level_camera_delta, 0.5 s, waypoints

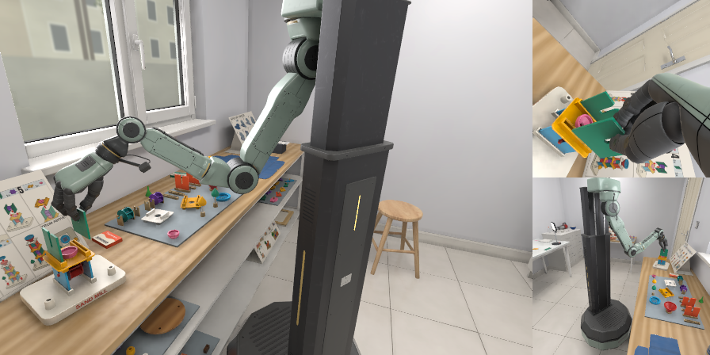R -492 371 688, -37 92 13, -52 -9 -85, 0, tips 19 46 149, 31 64 150, 8 65 149, -13 51 67. Base. Camera 595, 1 35 94, 100 -4 0

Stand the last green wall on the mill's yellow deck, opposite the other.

R498512481499500501501t502512496i498493497m499494497r500499501 B500500500
